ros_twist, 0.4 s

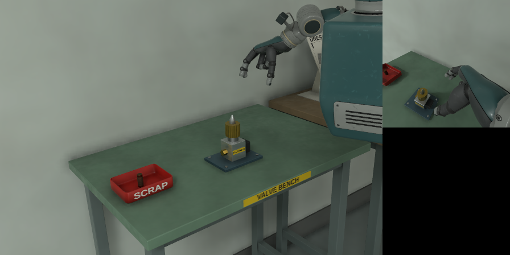R 422 -304 254, 20 37 -91, 95 -30 8, 85, tips 15 -3 125, 24 97 125, 6 97 126, -10 40 66, -22 40 59. Base. Camera -107 854 604, 52 -77 -37, -84 -54 -6

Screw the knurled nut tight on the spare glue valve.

twist: {linear: {x: -0.003, y: -0.008, z: 0.001}, angular: {x: 0.01, y: -0.05, z: 0.07}}
gripper: {position: 0.085}
thumb: {thumb_x: 0.000, thumb_y: 0.000, thumb_z: 0.000}
index: {index_x: 0.000, index_y: 0.000, index_z: 0.000}
middle: {middle_x: 0.000, middle_y: 0.000, middle_z: 0.000}
ring: {ring_x: 0.000, ring_y: 0.000, ring_z: 0.000}
little: {little_x: 0.000, little_y: 0.000, little_z: 0.000}
cmd_vel: {linear: {x: 0.000, y: 0.000}, angular: {z: 0.000}}
